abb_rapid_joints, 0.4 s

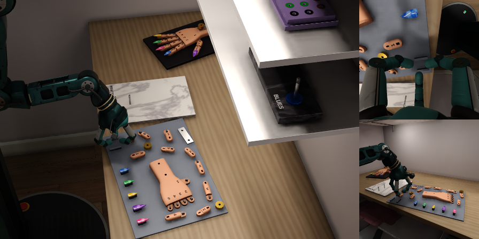R joints -2 -18 114 -23 -62 -143, 335 -30 58, 1 0 -100, -86 52 -1, 27, tips 0 -22 136, 19 11 137, -19 11 137. Torso joints 778. Base. Camera 336 -1238 1389, 12 69 -72, 99 -16 0
MoveAbsJ [-1.7,-17.9,113.8,-23.0,-62.3,-142.5], vmax, fine, tool0;
g_MoveTo 27.1;
Set_thumb [0.0,-21.8,136.3];
Set_index [19.2,11.1,136.6];
Set_middle [-18.7,10.8,136.9];
Set_torso [777.5];
Set_base [0.0,0.0,0.0];

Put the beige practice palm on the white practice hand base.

MoveAbsJ [9.9,-10.9,116.4,-14.3,-67.8,-157.8], vmax, fine, tool0;
g_MoveTo 26.3;
Set_thumb [0.0,-22.4,136.3];
Set_index [18.7,10.4,136.7];
Set_middle [-18.6,10.7,137.1];
Set_base [0.2,0.0,0.0];
